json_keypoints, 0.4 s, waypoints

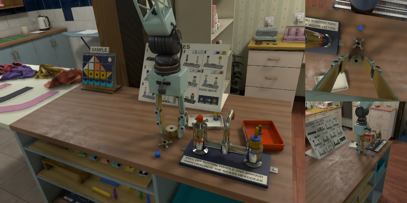R 806 -13 895, 0 1 -100, 0 100 1, 63. Camera 141 -331 1399, 77 45 -46, 46 -88 -10
{"arm": {"points": [805.6, -13.2, 1015.3, 805.7, -54.0, 895.0, 805.7, 28.8, 895.5]}}

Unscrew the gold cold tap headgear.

{"arm": {"points": [802.4, -30.4, 1110.3, 795.3, -65.3, 990.4, 809.6, 4.0, 990.2]}}
